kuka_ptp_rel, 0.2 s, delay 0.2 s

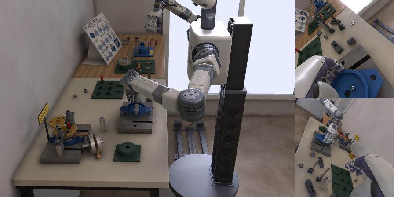R joints 129 105 -95 123 139 -82 -40, 316 -324 281, 10 29 -95, 33 89 30, 96, tips 15 -12 123, 21 106 124, 4 106 125, -13 107 122, -28 104 102. L joints 64 76 -68 122 111 -65 -51, 393 234 69, 0 0 -100, -1 100 0, 89, tips 15 8 124, 21 -96 126, 4 -97 125, -13 -92 121, -27 -92 108. Torso joints 643. Camera 279 1551 842, 4 -88 -48, -100 -4 -1

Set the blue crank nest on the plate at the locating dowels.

L: PTP_REL {A1 -0.49, A2 -0.01, A3 -0.25, A4 -0.08, A5 -0.25, A6 0.47, A7 0.18}
L: GRIP(74.3)
L: SET_thumb({thumb_x -0.3, thumb_y 1.1, thumb_z -0.1})
